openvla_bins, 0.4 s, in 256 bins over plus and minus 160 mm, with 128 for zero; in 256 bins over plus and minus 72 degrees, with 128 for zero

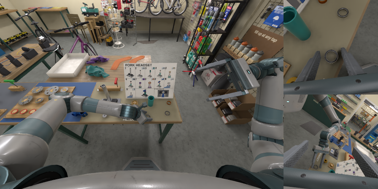R 273 -46 411, -96 24 15, -19 -94 27, 128. L 48 164 721, 48 28 83, 55 64 -53, 60. Base. Head 0 50. Camera 676, 0 -64 -77

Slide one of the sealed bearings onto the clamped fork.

128 128 128 128 128 128 255 127 124 124 128 127 127 58 128 128 128 128 128
